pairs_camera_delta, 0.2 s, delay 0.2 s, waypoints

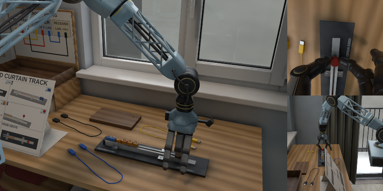R 137 204 1012, -1 91 42, -33 39 -86, 18, tips 0 -22 175, 30 99 175, 0 19 177, -30 99 175. Camera 666, 1 -91 -42

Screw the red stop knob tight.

position x=-2 y=-1 z=+1 rotation rx=+0.0 ry=-0.5 rz=-0.2 grip=-15 thumb thumb_x=+0 thumb_y=+11 thumb_z=-4 index index_x=+0 index_y=-4 index_z=+1 middle middle_x=+0 middle_y=-18 middle_z=-7 ring ring_x=+0 ring_y=-4 ring_z=+2
